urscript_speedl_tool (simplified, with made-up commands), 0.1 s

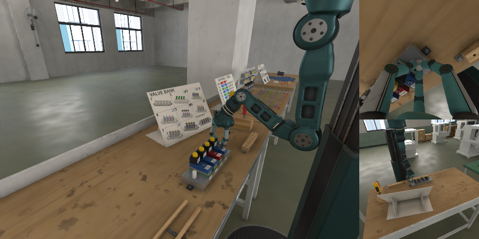R 200 429 756, 0 100 -2, 94 -1 -33, 10, tips 0 -13 152, 12 7 152, -12 7 153. Base. Camera 493, 0 38 93, 100 -1 0

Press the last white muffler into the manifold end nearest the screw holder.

speedl(in_tool([0.000, 0.000, 0.017, 0.00, 0.00, 0.00]), a=5)
rq_move(241)
set_thumb([0.000, 0.041, -0.025])
set_index([-0.046, -0.031, -0.041])
set_middle([0.045, -0.030, -0.045])
set_base([0.000, 0.000, 0.00])
